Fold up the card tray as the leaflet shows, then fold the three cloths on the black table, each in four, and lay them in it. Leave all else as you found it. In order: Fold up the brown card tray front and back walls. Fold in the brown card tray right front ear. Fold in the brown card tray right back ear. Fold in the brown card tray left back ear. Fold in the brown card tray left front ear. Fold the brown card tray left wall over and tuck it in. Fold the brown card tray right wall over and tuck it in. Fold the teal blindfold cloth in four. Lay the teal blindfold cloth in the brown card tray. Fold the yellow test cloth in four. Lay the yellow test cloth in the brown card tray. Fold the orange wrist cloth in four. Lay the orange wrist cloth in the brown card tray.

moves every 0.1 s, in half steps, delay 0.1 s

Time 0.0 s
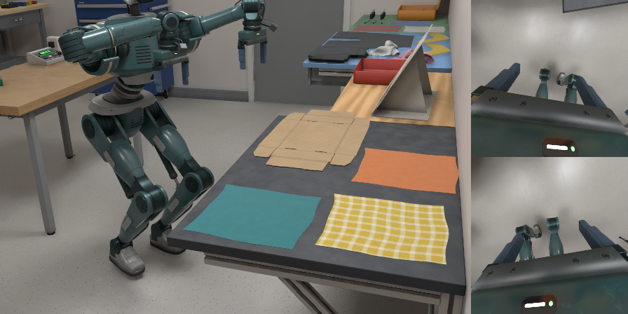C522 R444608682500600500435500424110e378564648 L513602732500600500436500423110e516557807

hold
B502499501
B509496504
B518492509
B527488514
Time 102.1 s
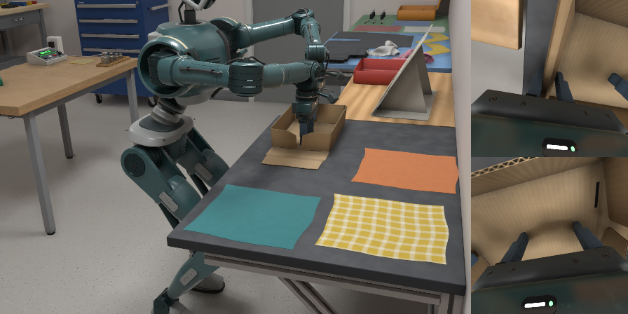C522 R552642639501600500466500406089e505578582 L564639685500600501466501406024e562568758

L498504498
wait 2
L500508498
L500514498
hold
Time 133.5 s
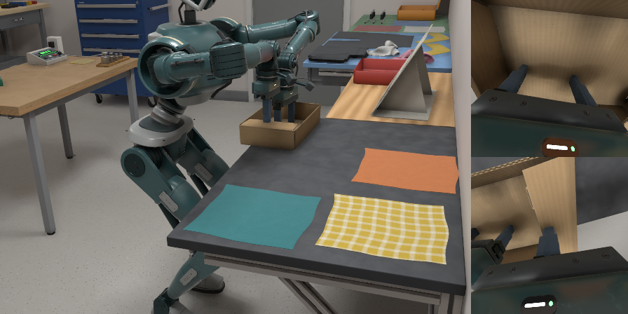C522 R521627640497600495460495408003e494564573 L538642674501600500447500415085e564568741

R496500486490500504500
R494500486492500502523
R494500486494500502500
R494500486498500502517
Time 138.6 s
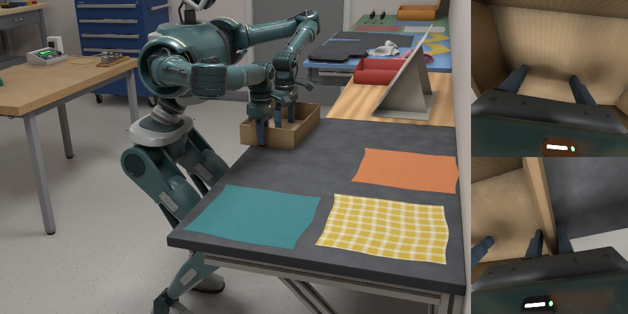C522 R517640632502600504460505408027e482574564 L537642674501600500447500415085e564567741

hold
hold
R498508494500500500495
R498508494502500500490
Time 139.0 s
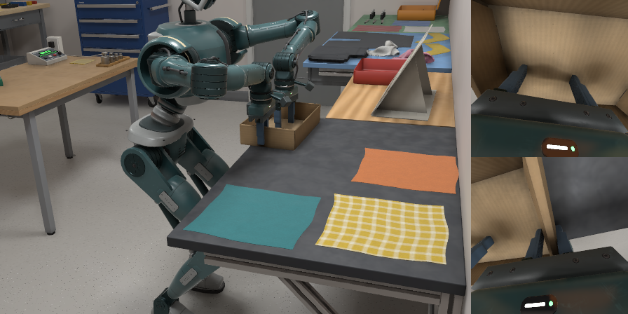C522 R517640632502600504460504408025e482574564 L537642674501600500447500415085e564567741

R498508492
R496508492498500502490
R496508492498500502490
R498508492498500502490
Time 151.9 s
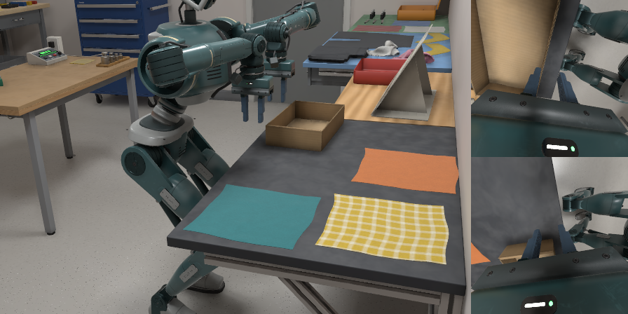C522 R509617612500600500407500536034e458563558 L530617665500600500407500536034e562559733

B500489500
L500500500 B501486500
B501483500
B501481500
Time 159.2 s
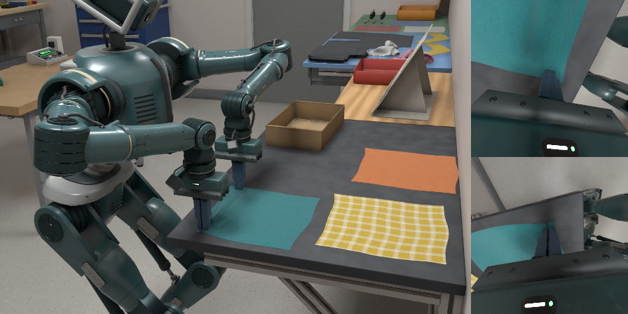C522 R478643505500600500407500536002e427573453 L498642555500600499407500536000e527573623

hold
hold
R500502498500500502504 L502498500
L502492502502500500513
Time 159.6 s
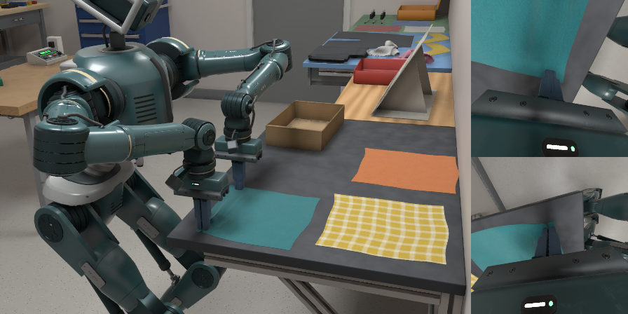C522 R478643505501600500407501536001e427573453 L498642555500600499407500536000e527573623

L500490500
L496492500500500500526
hold
L498500502500500500522
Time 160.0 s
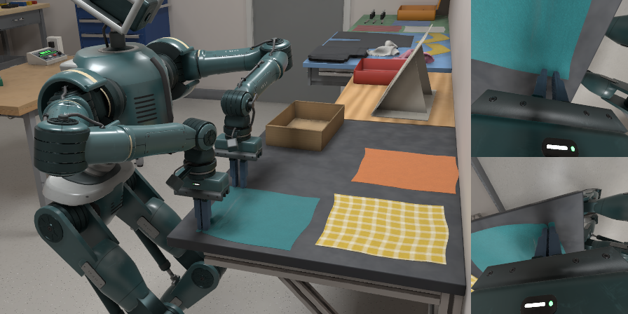C522 R478643505500600500407500536002e427573453 L498641555500600500407500536016e527572623

L498500500
L498500500
L498504500
L498508500
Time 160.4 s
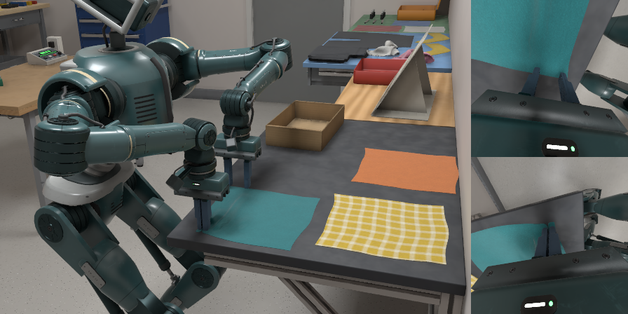C522 R478643505500600500407500536002e427573453 L498641555500600500407500536038e527572623

L498512500
L500512500
L500508500
hold
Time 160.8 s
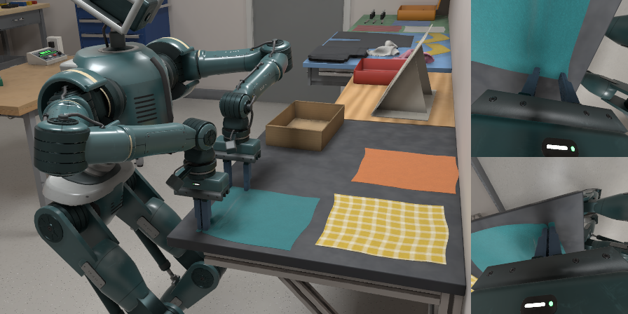C522 R478643505500600500407500536002e427573453 L497642555500600500407500536038e527573623

hold
L502506500500500500495
L504506498
L506506498500500500496
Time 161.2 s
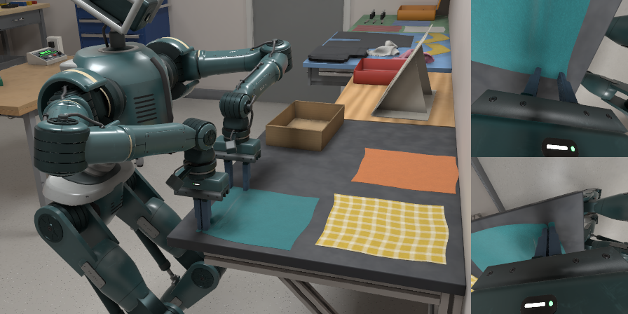C522 R478643505500600500407500536002e427573453 L498642555500600500407500536033e527573623

L506506498
L506506498500500500495
L506506498
L506506500502500500496
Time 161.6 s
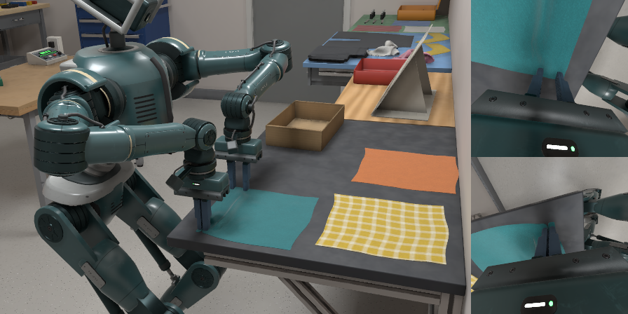C522 R478643505500600500407500536002e427573453 L498642555500600499407500537025e527573623

L506506500
L506506498500500500495
L506506498
L506506500500500500496
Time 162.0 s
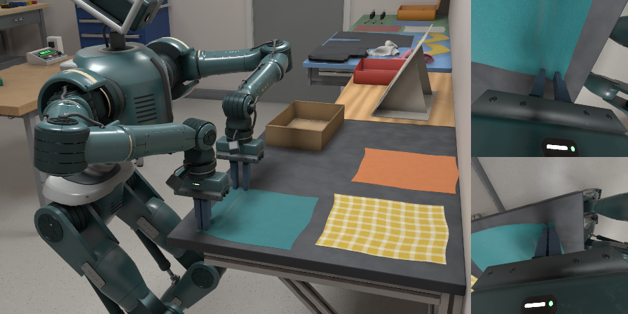C522 R478643505500600500407500536002e427573453 L499642554500600500407500537018e527573623

L506506500
L506506500502500500496
L506506498
L506506498500498500497
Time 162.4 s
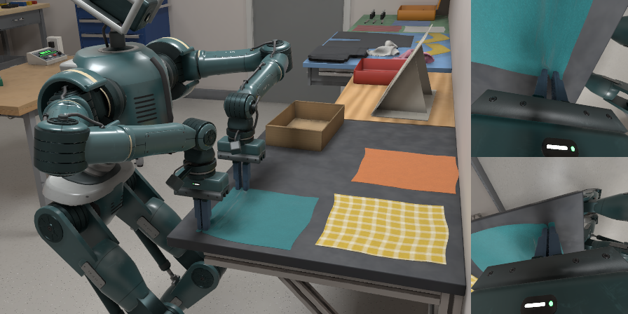C522 R478643505500600500407500536002e427573453 L500642554500600500407500537010e527573623

L508506498
L508506500500500500497
L508506500
hold
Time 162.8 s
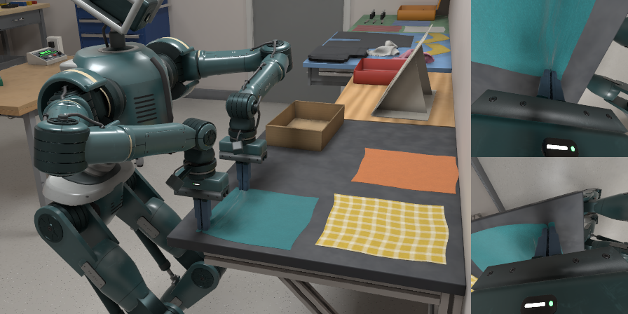C522 R478643505500600500407500536002e427573453 L501642554500600499407500537002e527574623

hold
hold
R500494498 L502496500502500500504
R502484498 L502484500
R504476496 L504476498
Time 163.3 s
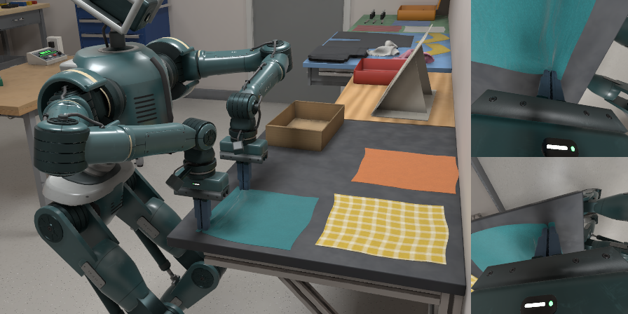C522 R478642505500600500407500536002e427573453 L502642554500600500407500537002e527573623

R506470496 L506472498
R510468496 L510470498e498482502
R514468494 L514470496e498478504
R520468492 L518470494
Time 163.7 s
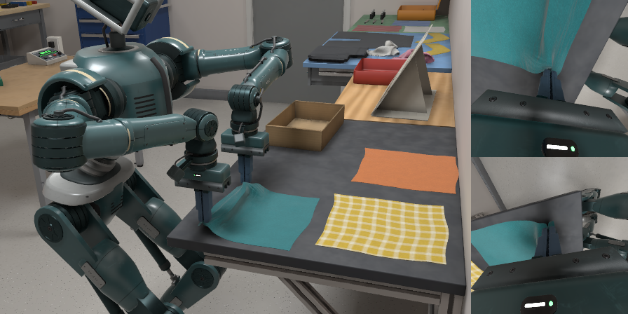C522 R480636504500600500407500536002e426570453 L503636553500600500407500537002e527571624

R524468490 L522470492
R528470490 L526474492
R534474488e516480508 L528476490
R536480486e518484508 L532482488
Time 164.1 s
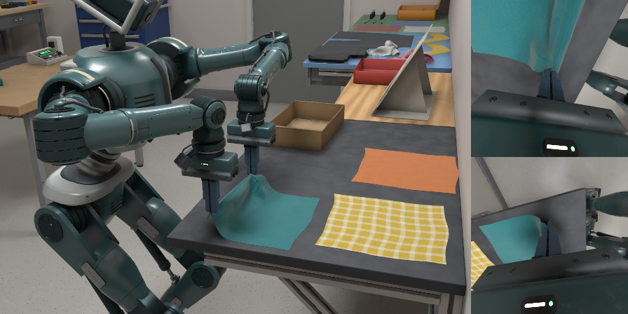C522 R485630502500600500407500536002e428568454 L507630552500600500407500537002e527567624

R538482486 L534484486
R542488484 L536490486
R542492484 L536494486
R528498490 L524498490
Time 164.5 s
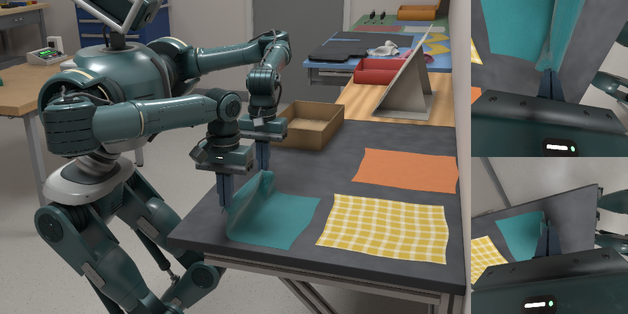C522 R493626499500600500407500536002e432565455 L514627549500600500407500537002e526567623

hold
hold
hold
hold
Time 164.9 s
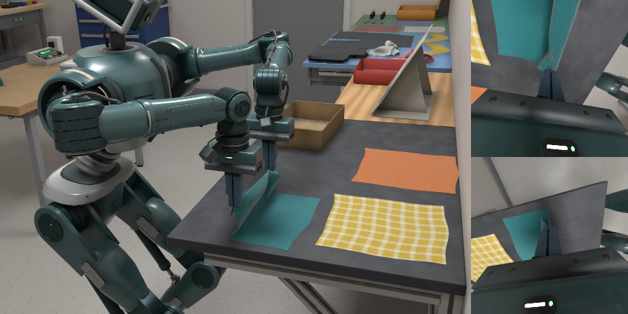C522 R496625498500600500407500536002e434565456 L517626547500600500407500537002e526567622

hold
hold
R498500498
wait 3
L500500500
hold
hold
R518500492504500510500 L514500494504500512500
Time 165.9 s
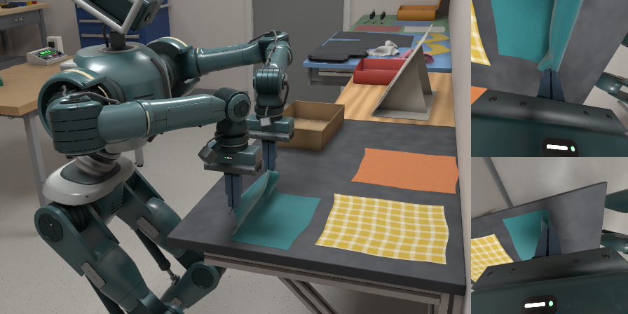C522 R496625497500600500407500536002e434565456 L517626547500600500407500537002e526567622

R536502484508500522500 L530500488508500522500
R544508482510500528500 L540506484510498528500
R542514484508500526500 L538512486510500526500
R540518486508500526500 L536516486510500526500
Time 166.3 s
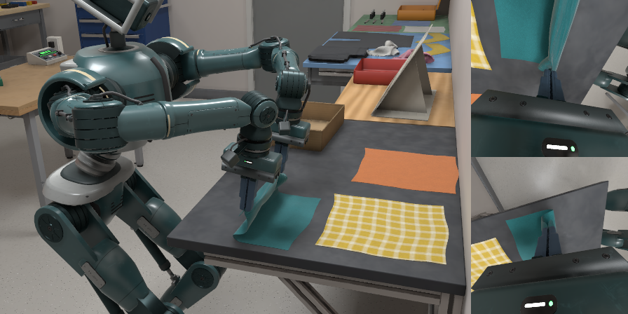C522 R503626494485599506408483536002e442566459 L524627545484599506408483536002e526570618

R538522486510500526500 L534520486510500526500
R536528486510500526500 L532524488510500526500
R532530488510500524500 L530526490510500524500
R528532490508500522500 L528528490510500522500
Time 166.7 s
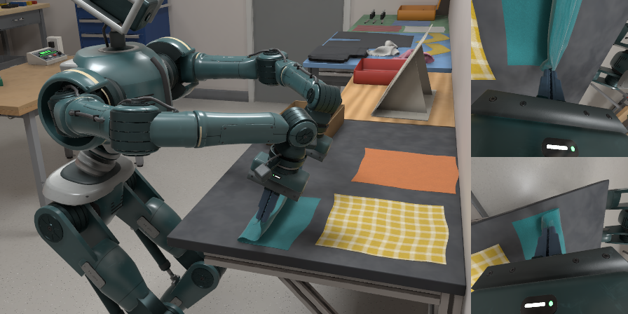C522 R511631492466593513413464534002e455570466 L530631542466593513413464534002e523577607

R522530492506500518500 L522530492508500518500
R512518494502500510500 L512518496
hold
L502500500
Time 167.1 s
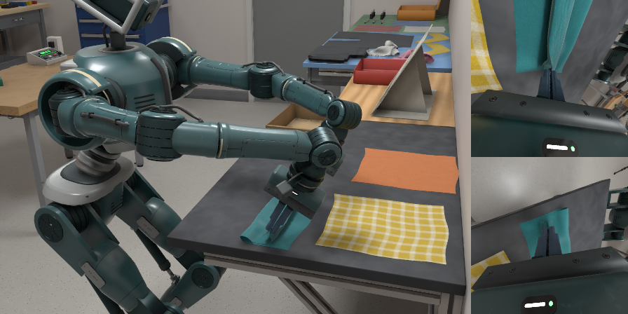C522 R514636490456588517418453532002e464576474 L534636541456588517418453533002e518583595

R500500500
hold
hold
R492474502496500490500 L492474504496500492500
R484448504494500480500 L484446506492500482500e533450564
